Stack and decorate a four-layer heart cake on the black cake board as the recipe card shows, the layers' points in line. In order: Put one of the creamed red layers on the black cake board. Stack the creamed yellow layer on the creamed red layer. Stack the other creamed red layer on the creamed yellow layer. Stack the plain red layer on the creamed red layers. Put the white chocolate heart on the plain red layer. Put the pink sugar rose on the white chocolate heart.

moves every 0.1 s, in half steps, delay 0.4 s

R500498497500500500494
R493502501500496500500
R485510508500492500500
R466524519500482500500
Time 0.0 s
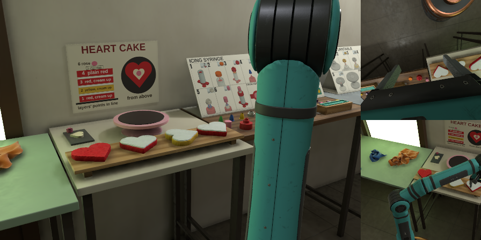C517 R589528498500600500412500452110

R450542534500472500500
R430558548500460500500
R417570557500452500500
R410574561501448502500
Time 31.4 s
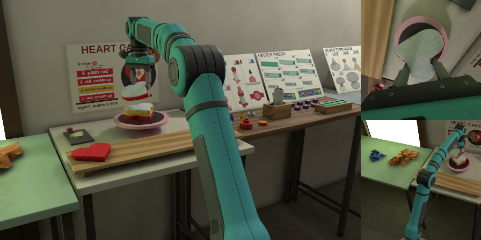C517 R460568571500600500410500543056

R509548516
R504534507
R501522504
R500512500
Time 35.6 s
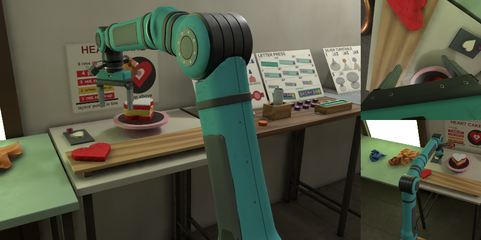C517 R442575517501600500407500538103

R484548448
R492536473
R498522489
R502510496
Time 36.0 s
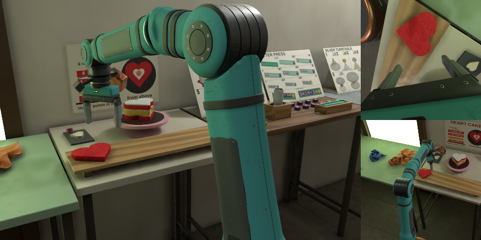C517 R436584499501600500407500536103

hold
hold
hold
R502498499
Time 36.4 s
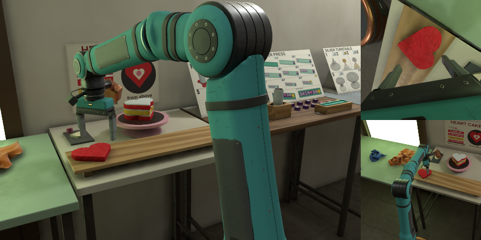C517 R434590494501600500406501535103

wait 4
R503496500
hold
hold
R503508500
R503518500
R503534500500502500500
R502542499
R503544497
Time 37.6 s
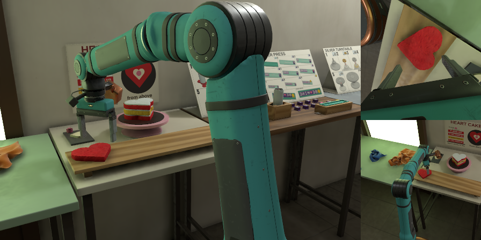C517 R434591494500600500406500535103

R502542499
R502532499
R502522499
R502510499
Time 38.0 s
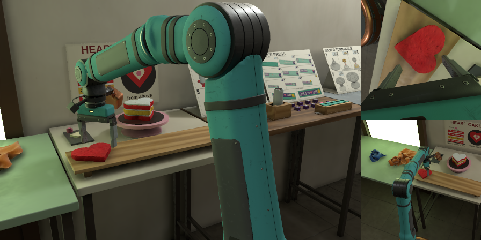C517 R434598494501600500407501536103

hold
hold
hold
R502498499501500502460
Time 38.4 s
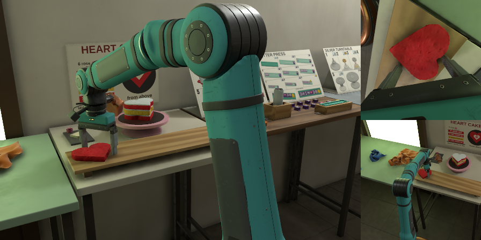C517 R434602494501600500407501536103

R502498499501500502460
R502498499500500500466
hold
hold
hold
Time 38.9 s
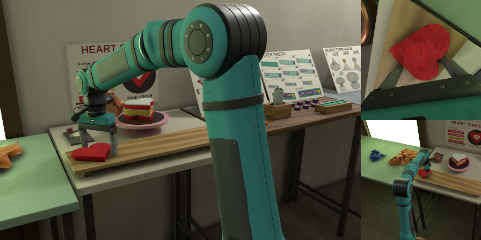C517 R434602494500600500407500536080

hold
hold
R503490500
R503480500
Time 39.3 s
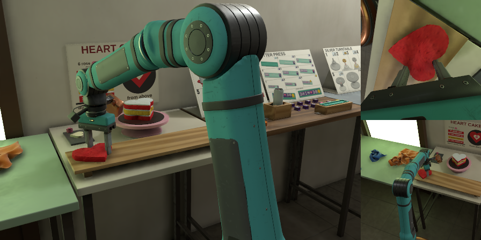C517 R434602494501600500407500536057

R502462499
R502446499
R502430499
R503422500
R505418509
R510418523
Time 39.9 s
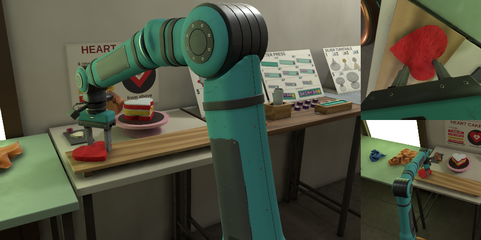C517 R434598494501600500407500536057

R518418551498502501500
R526418575
R533420599500504500500
R540424612500504500500
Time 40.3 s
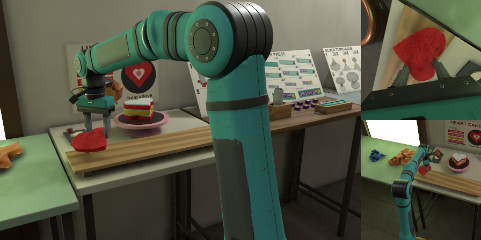C517 R435585495501600500407500536057

R541428619
R543430622500504500500
R543436625
R546446628502504499500
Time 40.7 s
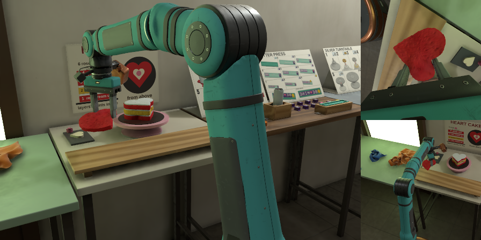C517 R440572510500600500407500537057

R545464630500504500500
R547478635501506502500
R545490636
R547496635502504499500
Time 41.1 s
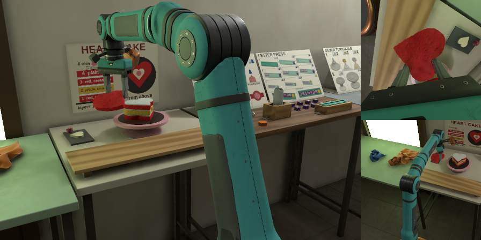C517 R447562531500600500408500539057

R543498625502504499500
R538498610
R529498581
R521496554500502500500
